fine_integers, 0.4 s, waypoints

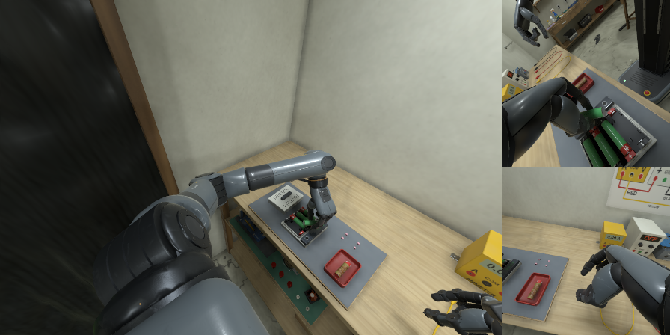R 481 -68 190, 0 47 -88, 98 -16 -9, 16, tips 17 24 123, 25 69 125, 6 44 75, -13 40 67. L 520 253 89, -4 7 -100, 21 98 6, 4, tips 16 -32 123, 25 -61 126, 6 -45 64, -14 -43 56. Base. Camera 102 69 654, 47 62 -62, 80 -60 0
48128,-6832,18988,-20961,-17467,-4383,1551,1695,2430,12327,2548,6881,12541,560,4382,7492,-1310,4016,6680,52036,25347,8873,-3298,-30732,-1033,414,1629,-3220,12330,2471,-6068,12557,560,-4500,6355,-1359,-4308,5610,0,0,0

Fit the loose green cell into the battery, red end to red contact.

48124,-6851,18989,-20955,-17465,-4384,1555,1627,2396,12338,2541,6942,12517,560,4383,7502,-1316,4022,6706,49752,28085,8661,-11656,-28692,-1470,0,1876,-4337,12021,2376,-4822,12145,560,-4509,6357,-1339,-4318,5612,-5,0,-3
